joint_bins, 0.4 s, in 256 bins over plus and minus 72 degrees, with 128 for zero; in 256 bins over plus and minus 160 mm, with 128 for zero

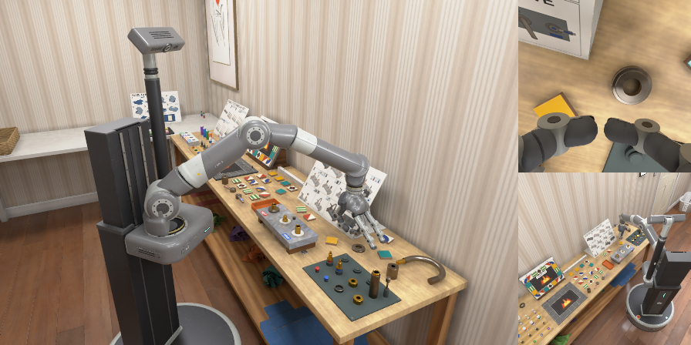R joints -37 50 -7 67 -15 75 34, 642 372 69, 0 0 -100, 90 -44 0, 5, tips 0 -19 158, 30 124 157, 0 10 160, -30 125 157. Torso joints 622. Base. Camera 820 -846 822, -39 84 -39, 91 42 -1

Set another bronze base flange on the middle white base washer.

128 133 125 118 129 135 136 50 128 116 128 128 128 128 128 145 128 128 128 128 128 128 128 128
